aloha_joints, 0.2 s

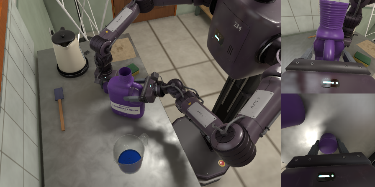R joints 77 31 -101 62 -69 -1 -117, 570 -232 19, 0 1 -100, 86 -51 -1, 57. L joints 74 30 -122 115 37 -50 68, 496 -63 169, 80 -51 -34, -53 -85 1, 86. Torso joints 816. Camera 638 512 913, -19 -58 -79, -95 31 0
[1.289, 0.528, -2.136, 1.999, 0.641, -0.876, 1.192, 0.78, 1.352, 0.534, -1.764, 1.078, -1.210, -0.020, -2.049, 0.52, 0.816]

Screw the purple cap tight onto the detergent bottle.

[1.289, 0.527, -2.134, 1.998, 0.638, -0.877, 1.193, 0.64, 1.352, 0.533, -1.765, 1.078, -1.210, -0.020, -2.049, 0.37, 0.816]
